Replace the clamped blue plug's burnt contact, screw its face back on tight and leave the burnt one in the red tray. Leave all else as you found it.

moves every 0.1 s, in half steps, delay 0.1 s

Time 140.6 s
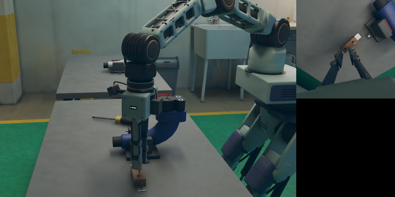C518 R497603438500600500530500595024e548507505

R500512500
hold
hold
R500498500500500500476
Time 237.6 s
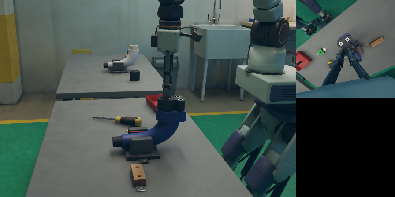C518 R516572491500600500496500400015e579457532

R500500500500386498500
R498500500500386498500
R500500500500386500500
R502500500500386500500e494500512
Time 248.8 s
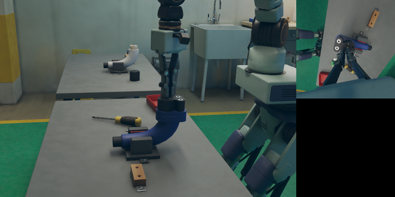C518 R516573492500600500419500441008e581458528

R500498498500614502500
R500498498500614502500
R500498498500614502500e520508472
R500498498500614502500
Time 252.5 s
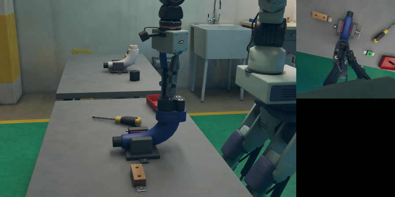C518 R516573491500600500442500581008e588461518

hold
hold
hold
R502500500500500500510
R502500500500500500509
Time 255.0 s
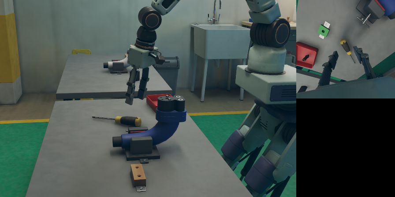C518 R490593534483598509452500412062e565463535

R496532506502478502500
R500514502500492502500
hold
R500498500500500500500
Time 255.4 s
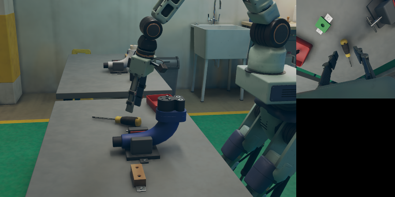C518 R489599536480598507465500406062e561466538

hold
hold
hold
R496526504
R490550506
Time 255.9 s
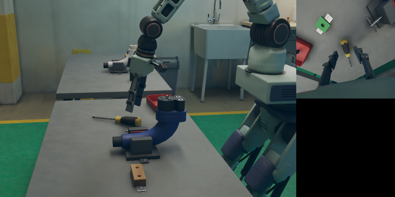C518 R489599536480598507465500406062e561466538

R488554504
R492544502
R494538502
R494536504
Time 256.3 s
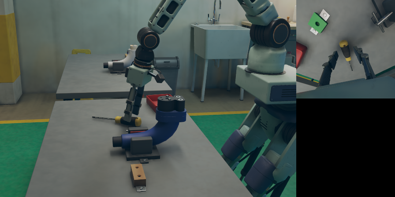C518 R487609537481598508465500406062e554472536

R496522502
hold
hold
R500500500500500500460
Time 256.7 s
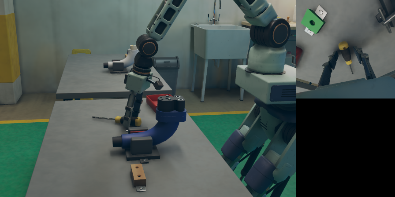C518 R486614537481598507465500406062e551475536

R500500500500500500460
R500500500500500500460
hold
hold
R500500500500500500460
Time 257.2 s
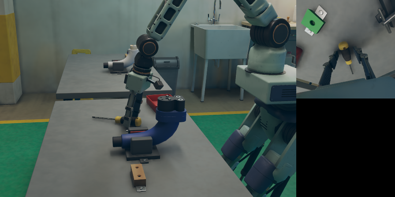C518 R486614537480598507465500406055e551475536

R500500500500500500460
R500500500500500500464
hold
hold
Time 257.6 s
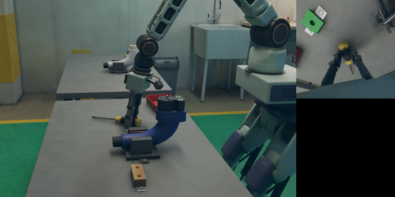C518 R486614537480598507465500406032e551475536

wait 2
R500476500
R500452500
R500440500
R500440500
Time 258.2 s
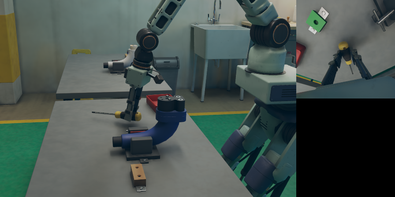C518 R486607537480598507465500406032e553472537

R500440500
R500442500
R500466500
R498488500
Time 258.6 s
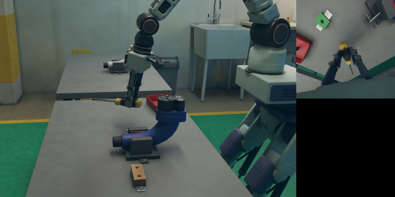C518 R486595537480598507465500406032e560465539

R498500500
hold
hold
B498495500
B496488500
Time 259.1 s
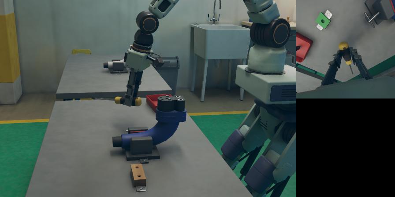C518 R486595537481598507465500406032e561465539

B493479500
B491473500
B490471500
B490472500
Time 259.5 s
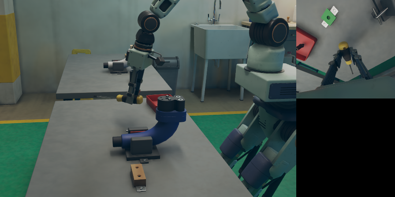C518 R487595545481598508465500406032e562465547

B491476500
B494482500
B497490500
R500500498500502500500
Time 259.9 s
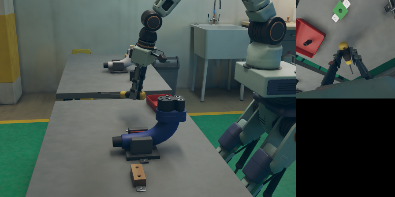C518 R489595557480598507465500406032e565465559

hold
hold
hold
hold
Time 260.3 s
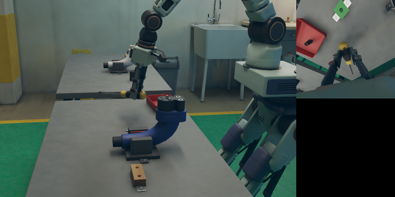C518 R489595557481598507464500407032e565465559

R502470492500502500500
R506438482500504500500
R512410470500506500500
R515402460500508500500
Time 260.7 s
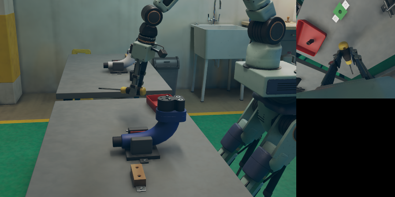C518 R490588555481598507463500407032e568462560

R519398448500510498500
R523400434498510496500
R525408426496510488500
R527414422490510478500
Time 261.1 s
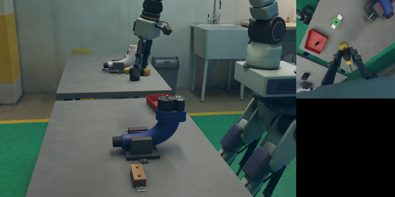C518 R494566544482598508457499410032e580456560

R529416420479510462500
R531418420469510448500
R529424424463510438500
R529426424459508435500
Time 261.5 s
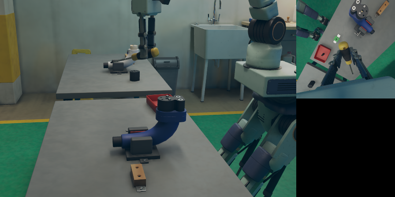C518 R501547527508600495450500414032e576458559

R529426424455508435500
R527426428455510435500
R525430434457510439500
R523438438459508445500
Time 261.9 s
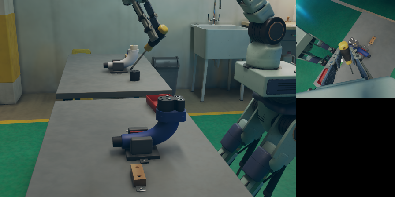C518 R508530511551579466444500417032e556472559

R523454438459508447500e444552531
R521476438459508449500e449550541
R515502450467508458500e461542539
R510526468480506474500e474530524
